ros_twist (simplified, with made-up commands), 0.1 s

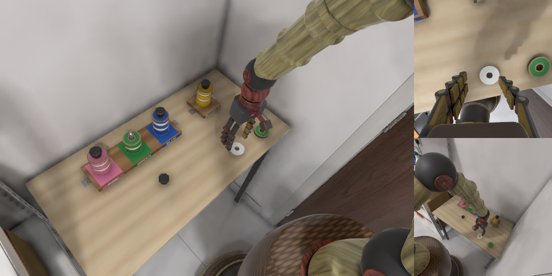R 502 1 79, -1 1 -100, 19 -98 -1, 65. Base. Camera 113 351 793, 48 -30 -82, -37 -92 12

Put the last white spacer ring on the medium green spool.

twist: {linear: {x: -0.016, y: -0.035, z: -0.063}, angular: {x: 0.00, y: 0.00, z: 0.00}}
gripper: {position: 0.065}
cmd_vel: {linear: {x: 0.000, y: 0.000}, angular: {z: 0.00}}
